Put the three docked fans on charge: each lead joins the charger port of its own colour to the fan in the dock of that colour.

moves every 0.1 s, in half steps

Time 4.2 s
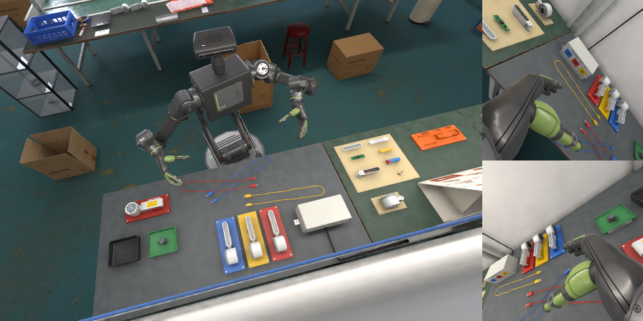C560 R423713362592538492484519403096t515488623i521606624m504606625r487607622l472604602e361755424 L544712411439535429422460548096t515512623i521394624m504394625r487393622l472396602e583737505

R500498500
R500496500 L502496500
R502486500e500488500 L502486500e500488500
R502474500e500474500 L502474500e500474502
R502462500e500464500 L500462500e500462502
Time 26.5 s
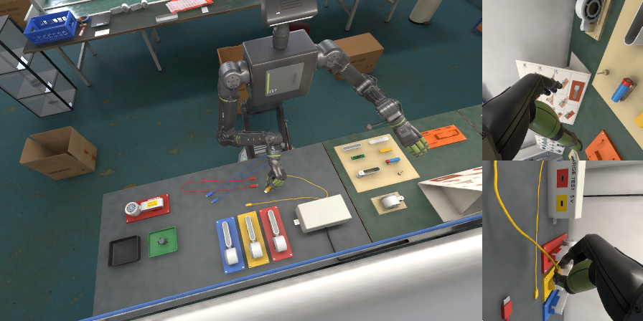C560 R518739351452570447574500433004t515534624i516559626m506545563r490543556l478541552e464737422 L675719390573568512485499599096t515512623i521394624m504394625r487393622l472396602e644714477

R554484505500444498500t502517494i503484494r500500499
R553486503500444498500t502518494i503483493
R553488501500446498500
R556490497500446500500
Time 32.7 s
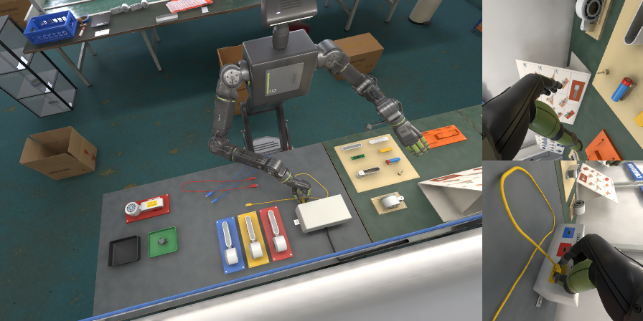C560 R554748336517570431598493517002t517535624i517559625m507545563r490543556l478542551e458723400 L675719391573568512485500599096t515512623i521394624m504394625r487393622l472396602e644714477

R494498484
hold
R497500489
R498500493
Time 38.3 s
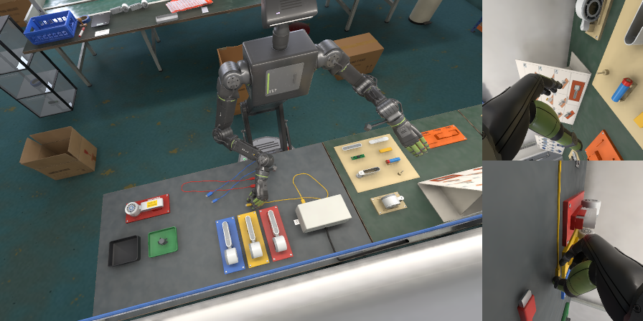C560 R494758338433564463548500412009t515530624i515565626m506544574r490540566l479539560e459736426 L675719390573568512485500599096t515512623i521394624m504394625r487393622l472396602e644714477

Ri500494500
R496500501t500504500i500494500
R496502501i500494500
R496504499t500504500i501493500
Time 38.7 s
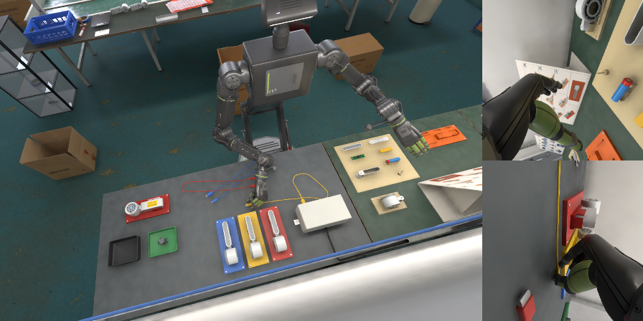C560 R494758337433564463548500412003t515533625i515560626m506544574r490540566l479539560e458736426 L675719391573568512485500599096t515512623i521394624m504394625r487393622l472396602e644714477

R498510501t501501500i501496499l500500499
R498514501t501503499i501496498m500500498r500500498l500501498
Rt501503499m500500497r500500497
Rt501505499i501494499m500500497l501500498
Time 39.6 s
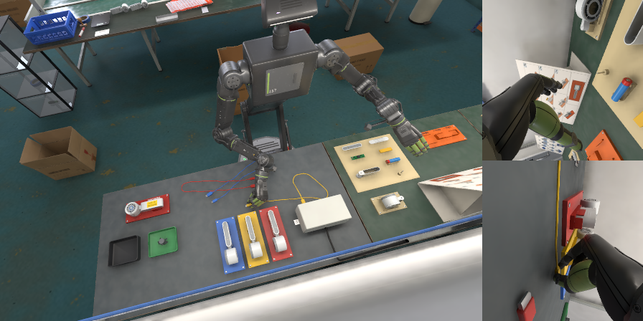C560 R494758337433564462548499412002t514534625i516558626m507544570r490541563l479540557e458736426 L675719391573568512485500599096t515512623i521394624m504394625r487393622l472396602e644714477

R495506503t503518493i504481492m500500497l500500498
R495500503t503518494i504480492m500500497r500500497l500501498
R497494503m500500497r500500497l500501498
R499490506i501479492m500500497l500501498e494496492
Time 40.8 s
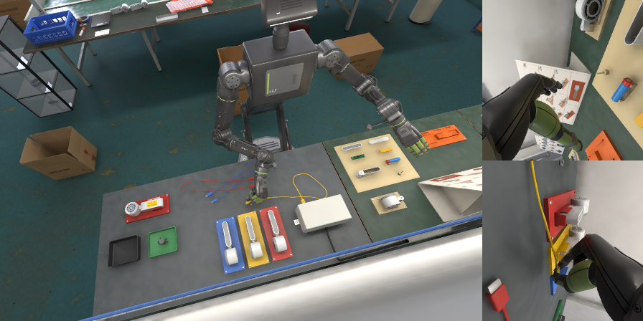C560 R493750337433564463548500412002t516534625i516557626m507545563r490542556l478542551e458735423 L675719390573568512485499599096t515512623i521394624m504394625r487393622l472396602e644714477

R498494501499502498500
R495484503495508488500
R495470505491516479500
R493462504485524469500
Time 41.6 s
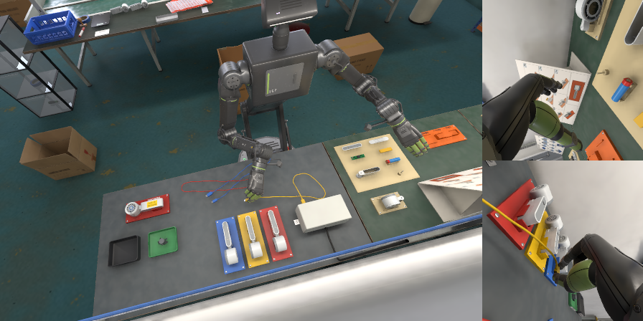C560 R492739337450581468515472405002t516534625i516557626m507545564r490542556l478542551e466738425 L675719390573568512485500599096t515512623i521394624m504394625r487393622l472396602e644714477

R492466484480534458500e511496480
R491470479480534458500e508492477
R492474475480534458500e506492475
R494478474480534458500e501490471
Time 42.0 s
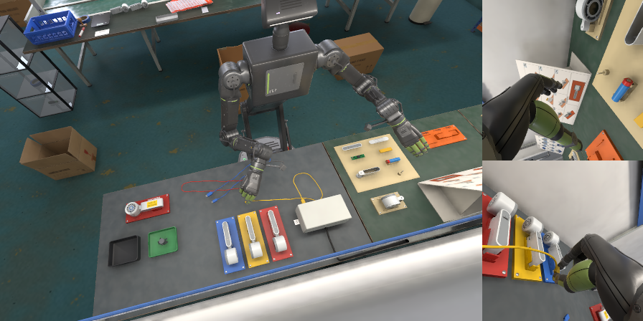C560 R492733332468589466480459411002t516534625i516557626m507545564r490542556l478542551e468737421 L675719390573568512485500599096t515512623i521394624m504394625r487393622l472396602e644714477

R493480471480534458500e508492475
R495486472480532458500e510492478
R495490470480534458500e504490474
R496494468480534458500e508490475
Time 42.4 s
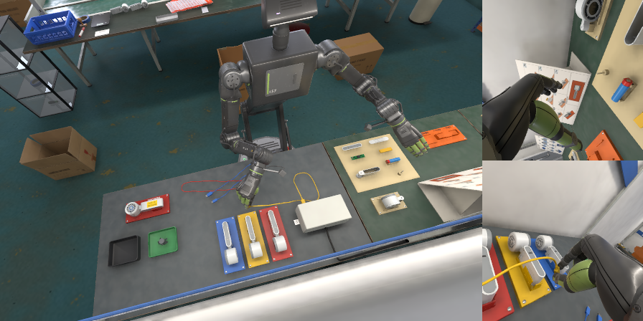C560 R492730325487590458446458427002t516534625i516557626m507545564r490542556l478542551e469735415 L675719390573568512485500599096t515512623i521394624m504394625r487393622l472396602e644714477

R497498468480534458500t500511496e512492478
R497504468480534458500e511492480
R497508468480532458500e505490479
R499512469481530460500e504490483
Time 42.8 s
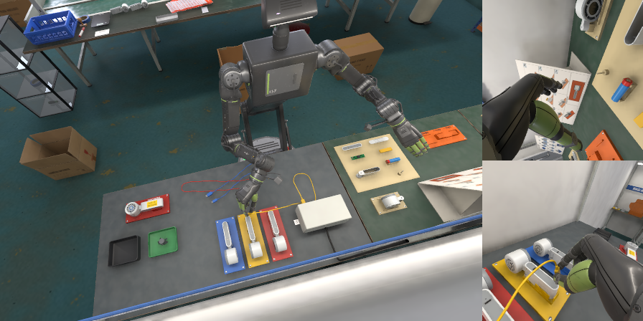C560 R492731318502584446418471450002t515534624i516557626m507545564r490542556l478542551e471733411 L675719390573568512485500599096t515512623i521394624m504394625r487393622l472396602e644714477

R500514473484526465500e502490482
R501514480490520475500e499490485
R499514485493512486500e499494489
R500506492e499498494
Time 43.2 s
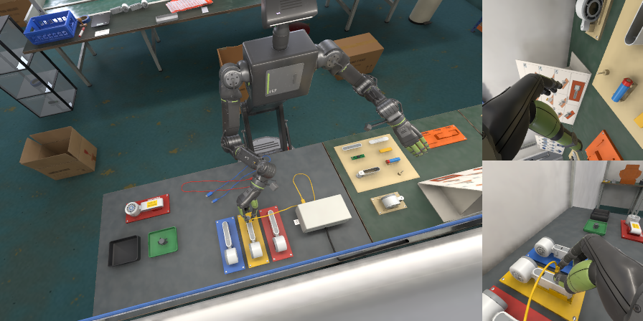C560 R493734312509578438407483466002t514534624i516557626m507545564r490542556l478542551e471731408 L675719390573568512485500599096t515512623i521394624m504394625r487393622l472396602e644714478

R499502498499500498500e500500498
R498498501
hold
R498498500500502500500
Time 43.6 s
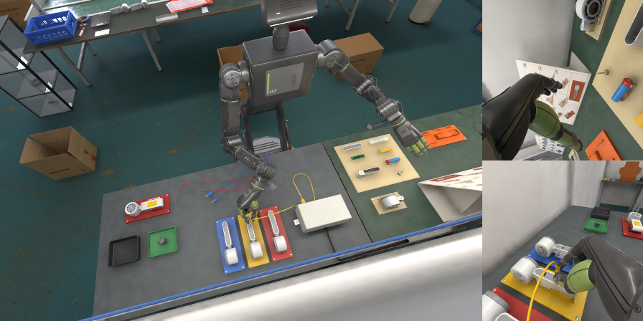C560 R493735312509578438407484466002t514534624i516557626m507545564r490542556l478542551e471731408 L675719390573568512485500599096t515512623i521394624m504394625r487393622l472396602e644714478

R499500487501508496500
R500500475502514492500t503510497e516482469
R499502471500518490500e512474462
R499504471500518492500e515476465
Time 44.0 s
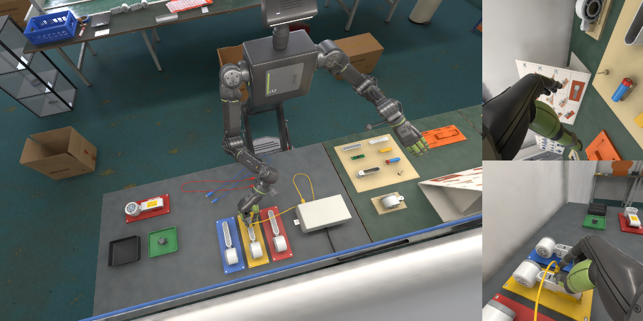C560 R493735307507578438404489475002t515534624i516557626m507545564r490542556l478542551e474728402 L676719390573568512485500599096t515512623i521394624m504394625r487393622l472396602e644714478

R500508475501512494500e514482475
R498510483501506496500e505486481
R499510489e495490486
R498510493e494494490
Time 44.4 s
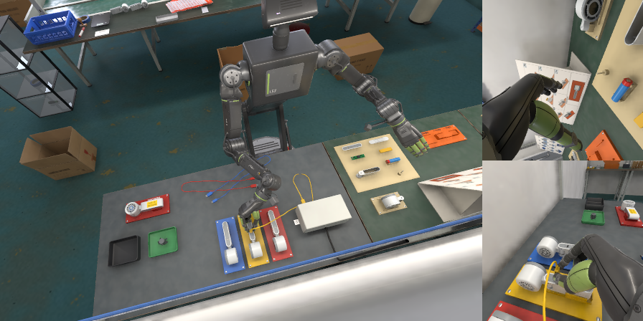C560 R494738303506578438402492481002t515534624i516557626m507545564r490542556l478542551e475725398 L675719390573568512485500599096t515512623i521394624m504394625r487393622l472396602e644714478

R497510497500500500500e497496495
R498508501
R498508501
R498508501
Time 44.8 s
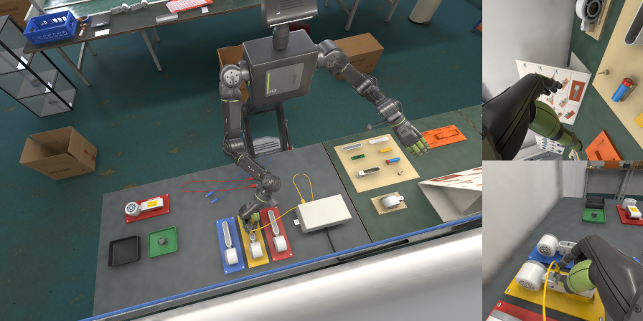C560 R493740302505578438402491481002t515534624i516557626m507545564r490542556l478542551e474724398 L675719390573568512485500599096t515512623i521394624m504394625r487393622l472396602e644714478

R498508501
R500510502
Rt501512497i502490497
R498508501t500514496i502488496m500500499
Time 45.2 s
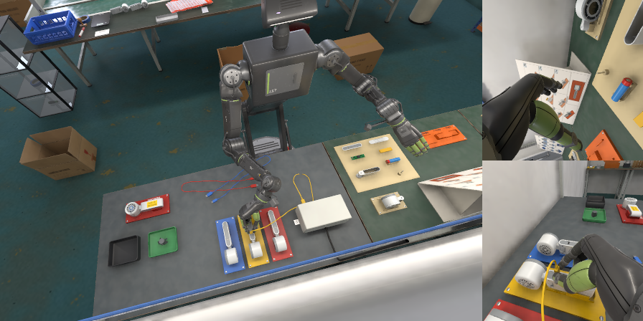C560 R494741303505578437402491481001t517535624i516557626m507545564r490542556l478542551e474725398 L675719391573568512485500599096t515512623i521394624m504394625r487393622l472396602e644714478

Rt500515495i502486495
Rt500516494i502484494
Rt500518494i503482493
Rt501521492i504478491
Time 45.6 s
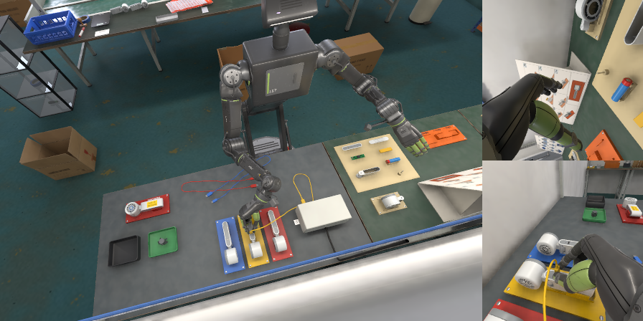C560 R494741303506578437402491481001t517536624i516557626m507545563r490542556l478542551e474725399 L675719391573568512485500599096t515512623i521394624m504394625r487393622l472396602e644714477

Rt502525489i505474488
R496506501502498499500t501526489i505473488
R496510501
R496514501500500500500
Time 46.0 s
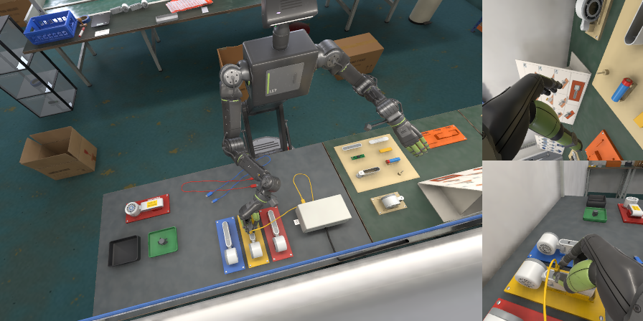C560 R494741303507578438402492480000t517536624i516557626m507545563r490542556l478542551e474725399 L675719391573568512485500599096t515512623i521394624m504394625r487393622l472396602e644714477

R498514501498500508500
R500512502499500512500
R496512501503500495500
R492512498507500479500
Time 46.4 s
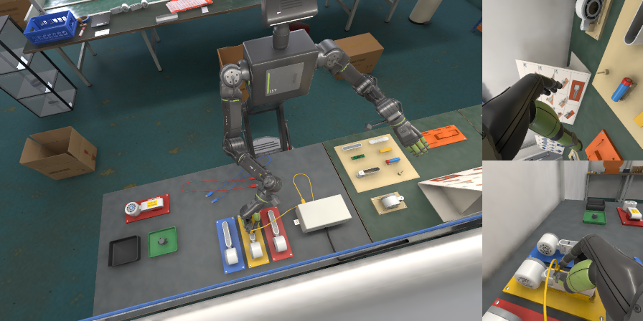C560 R494742303505577437403490480000t517536624i516557626m507545563r490542556l478542551e474725399 L676719391573568512485500599096t515512623i521394624m504394625r487393622l472396602e644714477

R494510499503500495500
R500508502498500518500
R498508501501502504500
R492508500507502481500
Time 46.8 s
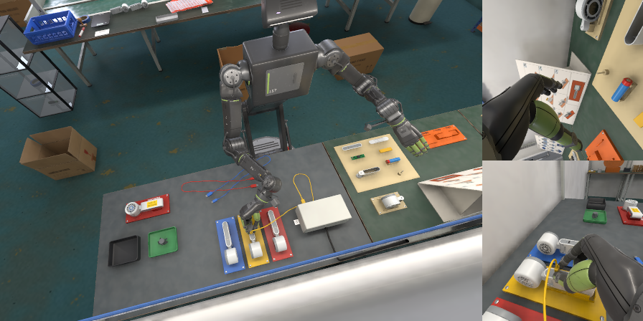C560 R494742303505578437402490480000t516536624i516557626m507545563r490542556l478542551e475725399 L675719391573568512485500599096t515512623i521394624m504394625r487393622l472396602e644714477

R492508500505500487500
R496508501499500506500e494498499
R498504501500500510500e495498495
R496500499501500504500
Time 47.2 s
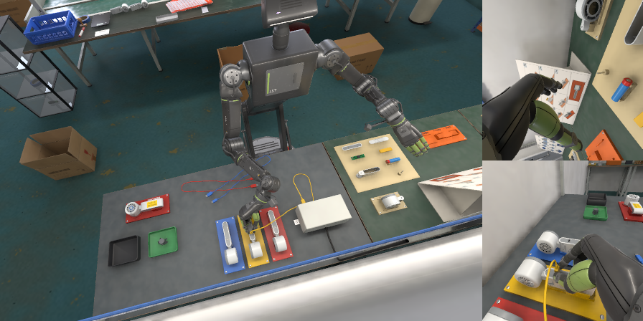C560 R494742303507578437402493480000t516536624i516557626m507545563r490542556l478542551e474725399 L675719391573568512485500599096t515512623i521394624m504394625r487393622l472396602e644714477

R496500499
hold
R496500501
hold
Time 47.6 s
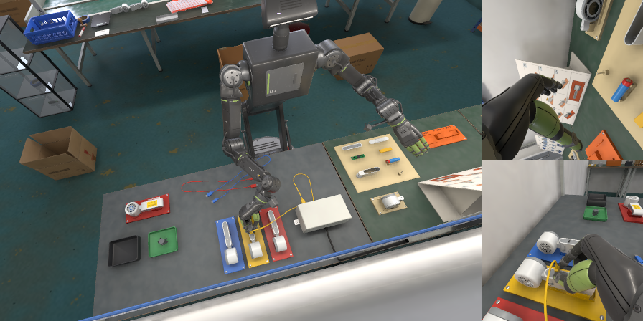C560 R494742302507578438402492480000t516536624i516557626m507545563r490542556l478542551e474725399 L675719390573568512485500599096t515512623i521394624m504394625r487393622l472396602e644714477

Rt501520493i503479492
R498500501t500507498i501493498
R497498503t500499500i498501500
R499496504t500494501i495507501
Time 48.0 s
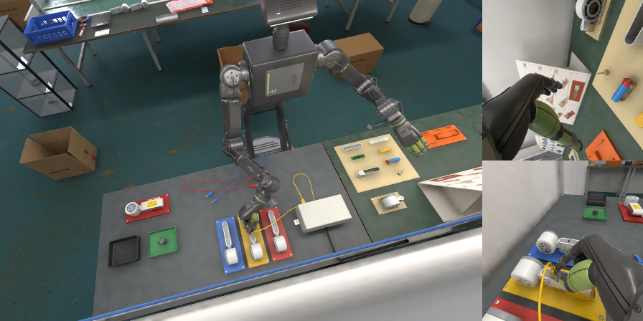C560 R493742303507578438402493480000t515539623i518554626m507545563r490542556l478542551e474725399 L675719390573568512485500599096t515512623i521394624m504394625r487393622l472396602e644714477

R499496506t500491501i497509501
R497494512t500489500i498513499m500499505r500499502l501498502
R495492521t500492500i499510499m500499507r500498506l500499503
R489490534i499506499m500499504r500500505l500498505
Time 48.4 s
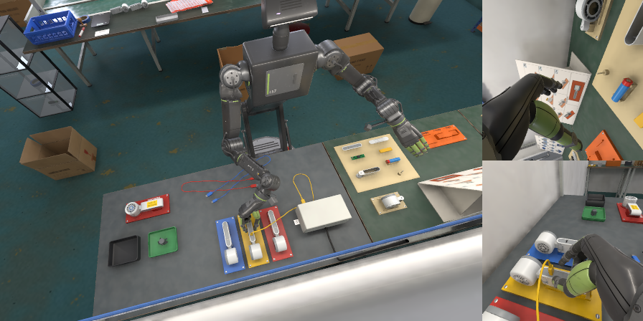C560 R493741305507578438402492480014t515527624i516567626m507544567r490541559l478541553e473726400 L675719390573568512485500599096t515512623i521394624m504394625r487393622l472396602e644714478

R487488544m500498504r500499503l500499503
R487488544m500499504r500500502
R489488536r500500502l501500502
R493492519r500500502
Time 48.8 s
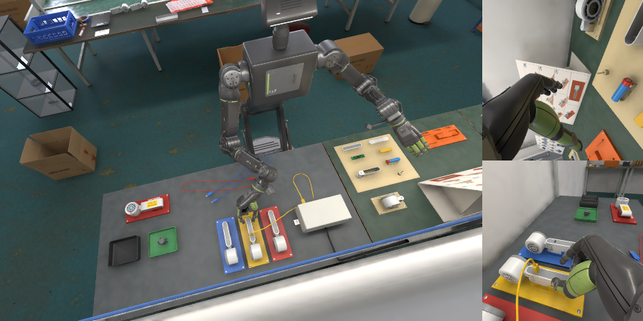C560 R491739314507578438402492480016t515525624i515569625m507543572r490541563l478540557e469730405 L675719391573568512485500599096t515512623i521394624m504394625r487393622l472396602e644714478

Ri500499500m499501502r500500502
Rr500500502l500500502
hold
R497498505r500499501
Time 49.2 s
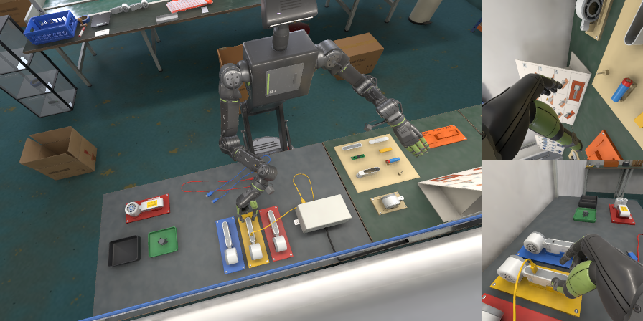C560 R491739314507578438402492480016t515525624i515569625m506543574r490541565l478539559e469730406 L675719390573568512485499599096t515512623i521394624m504394625r487393622l472396602e644714477

R489494520501498502500m500500501
R478486538504494507500e467504517
R462478552507490512500e447502522
R448474559510486517500e434500527
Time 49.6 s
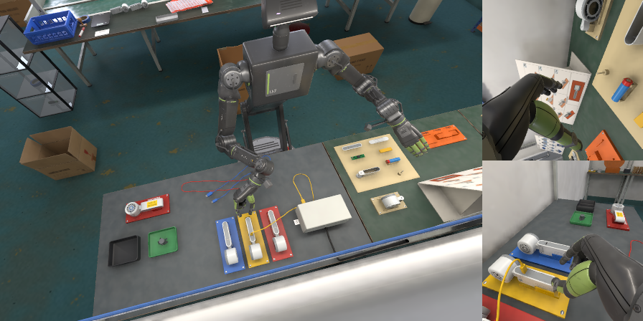C560 R487736321505580440404488475016t515525624i515569625m506543574r490540566l478539559e462730409 L675719390573568512485500599096t515512623i521394624m504394625r487393622l472396602e644714478

R427468560513480522500e414490530
R408460554517476525500e398476528
R394458536520476528500e393462525
R388460520519476530500e393448525
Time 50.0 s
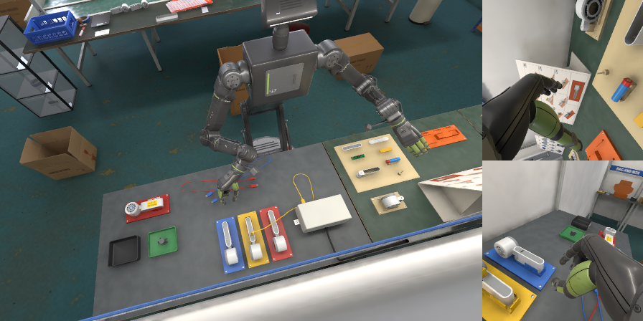C560 R468729332499587451413475458016t515525624i515569625m506543574r490540566l478540559e442726415 L675719391573568512485500599096t515512623i521394624m504394625r487393622l472396602e644714477

R388462503518474529500e395438525
R392464494516476527500e405434526
R403470491515480522500e424438524
R416476490512484517500e440444524
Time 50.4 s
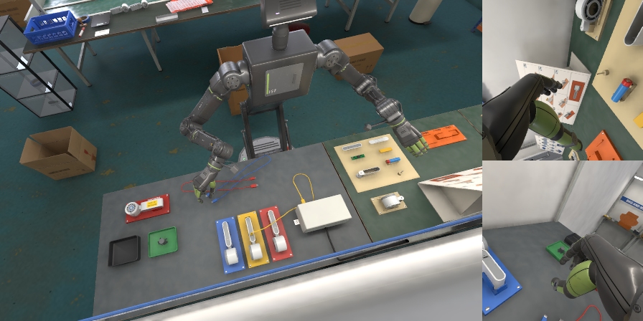C560 R445722332490591461428466439016t515525624i515569625m506543574r490540566l478540559e421712421 L675719390573568512485500599096t515512623i521394624m504394625r487393622l472396602e644714477

R435484494507490512500e457458522
R455490499502496507500e470472519
R475496502501498502500e485486511
R491498502
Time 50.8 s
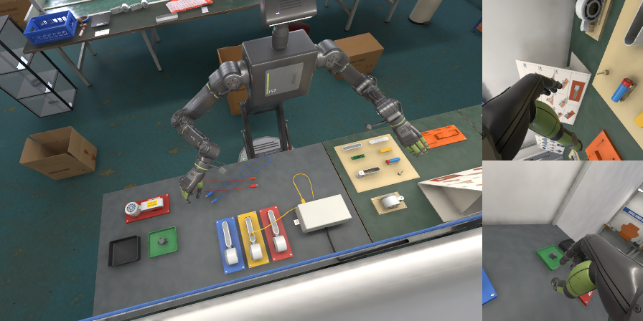C560 R435720331486592464434464434016t515525624i515569625m506543574r490540566l478540559e414705425 L675719390573568512485500599096t515512623i521394624m504394625r487393622l472396602e644714477

hold
hold
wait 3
R501498502
hold
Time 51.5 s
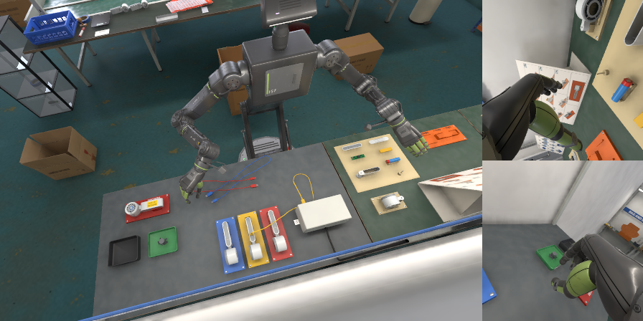C560 R435720331486592464434464434016t515525624i515569625m506543574r490540566l478540559e415706425 L675719390573568512485500599096t515512623i521394624m504394625r487393622l472396602e644714477

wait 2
Lm500501500
Li498500500m500515500r500508501l500501501
Li496500500m500547485r500538496l502520507
Li495500500m501554465r502562471l505552498
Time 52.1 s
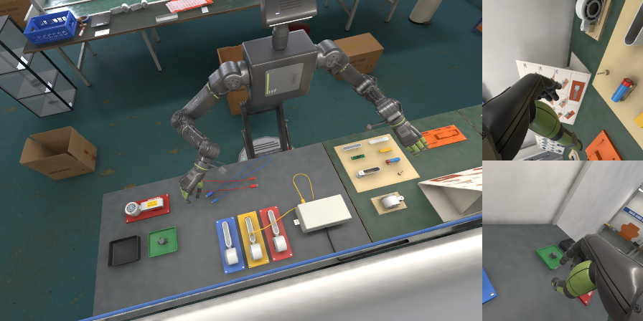C560 R435720331486592464434464434016t515525624i515569625m506543574r490540566l478540559e415706425 L675719390573568512485500599085t515512623i518395624m504430617r487421620l473410608e644714477

Lm502539454r502552451l507561471
Li498500500m502516466r503524452l505539452
Lr501504474l502512465
Ll500500484
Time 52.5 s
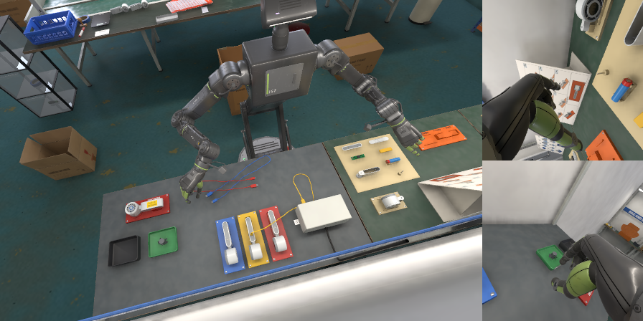C560 R435720331486592464434464434016t515525624i515569625m506543574r490540566l478540559e415706425 L675719390573568512485500599072t515512623i515395624m506456575r490460567l479462564e644714477

Lr500500498l500499495
Lm500500499r500500499 B500498500
B500492500
B500484500
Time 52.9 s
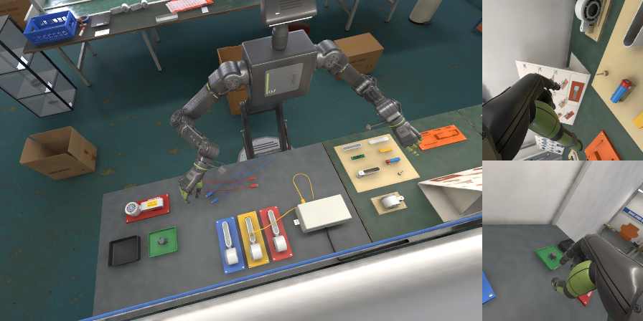C560 R434719331486592464434464434016t515525624i515569625m506543574r490540566l478540559e413706424 L674719390573568512485500599072t515512623i515394624m506456574r490460566l478461560e643714477

B500475500
B500466500
B500458501
B500452501
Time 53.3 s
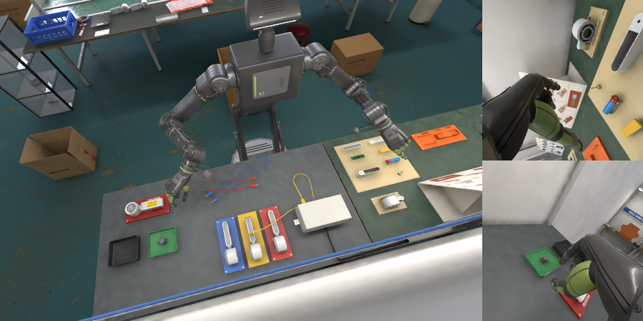C560 R418719327486592464434464434016t515525624i515569625m506543574r490540566l478540559e400706421 L658719387573568512485500599072t515512623i515394624m506456574r490460566l478461560e630714474

B499447501
B499443500
B500439500
B500436501
